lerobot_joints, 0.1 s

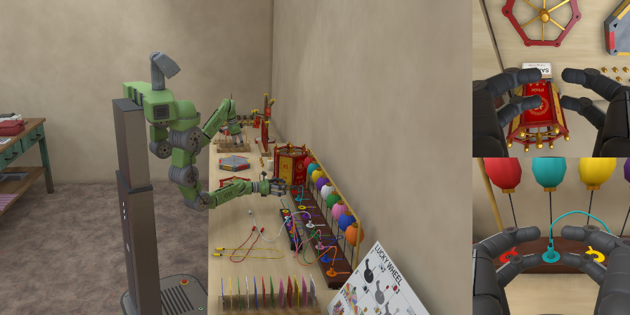R joints -24 -8 23 74 75 52 -12, 643 -144 108, 93 -36 -1, -36 -93 -1, 21, tips 18 -19 131, 18 19 130, -18 19 131, -18 -19 131. L joints 6 -1 71 66 106 163 -10, 562 247 233, 29 3 -96, 33 94 13, 21, tips 19 18 131, 18 -18 131, -18 -19 131, -18 19 131. Torso joints 650. Base. Camera -488 -1856 1019, 41 84 -34, 90 -44 0
{"right_j1.pos": -23.7, "right_j2.pos": -8.1, "right_j3.pos": 22.5, "right_j4.pos": 74.0, "right_j5.pos": 75.4, "right_j6.pos": 52.3, "right_j7.pos": -11.6, "right_grip.pos": 17, "right_thumb_x.pos": 18.3, "right_thumb_y.pos": -18.7, "right_thumb_z.pos": 131.0, "right_index_x.pos": 18.4, "right_index_y.pos": 18.5, "right_index_z.pos": 130.5, "right_middle_x.pos": -18.4, "right_middle_y.pos": 19.0, "right_middle_z.pos": 130.7, "right_ring_x.pos": -18.4, "right_ring_y.pos": -18.9, "right_ring_z.pos": 130.5, "left_j1.pos": 5.7, "left_j2.pos": -1.1, "left_j3.pos": 70.7, "left_j4.pos": 65.6, "left_j5.pos": 106.1, "left_j6.pos": 163.2, "left_j7.pos": -9.8, "left_grip.pos": 16, "left_thumb_x.pos": 19.0, "left_thumb_y.pos": 18.3, "left_thumb_z.pos": 130.8, "left_index_x.pos": 18.4, "left_index_y.pos": -18.3, "left_index_z.pos": 130.7, "left_middle_x.pos": -18.4, "left_middle_y.pos": -18.7, "left_middle_z.pos": 131.1, "left_ring_x.pos": -18.4, "left_ring_y.pos": 18.8, "left_ring_z.pos": 130.7, "t1.pos": 650.3, "forward.pos": 0.0, "left.pos": 0.0, "turn_left.pos": 0.0}

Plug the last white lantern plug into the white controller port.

{"right_j1.pos": -24.1, "right_j2.pos": -10.8, "right_j3.pos": 28.2, "right_j4.pos": 77.0, "right_j5.pos": 88.1, "right_j6.pos": 57.3, "right_j7.pos": -20.3, "right_grip.pos": 17, "right_thumb_x.pos": 18.2, "right_thumb_y.pos": -18.7, "right_thumb_z.pos": 131.0, "right_index_x.pos": 18.4, "right_index_y.pos": 18.4, "right_index_z.pos": 130.5, "right_middle_x.pos": -18.4, "right_middle_y.pos": 18.7, "right_middle_z.pos": 130.6, "right_ring_x.pos": -18.4, "right_ring_y.pos": -18.7, "right_ring_z.pos": 130.4, "left_j1.pos": 5.7, "left_j2.pos": -1.1, "left_j3.pos": 70.7, "left_j4.pos": 65.6, "left_j5.pos": 106.1, "left_j6.pos": 163.2, "left_j7.pos": -9.8, "left_grip.pos": 16, "left_thumb_x.pos": 19.1, "left_thumb_y.pos": 18.2, "left_thumb_z.pos": 130.6, "left_index_x.pos": 18.4, "left_index_y.pos": -18.2, "left_index_z.pos": 130.7, "left_middle_x.pos": -18.4, "left_middle_y.pos": -19.1, "left_middle_z.pos": 131.1, "left_ring_x.pos": -18.4, "left_ring_y.pos": 19.2, "left_ring_z.pos": 130.7, "t1.pos": 650.4, "forward.pos": 0.0, "left.pos": -0.1, "turn_left.pos": 0.0}
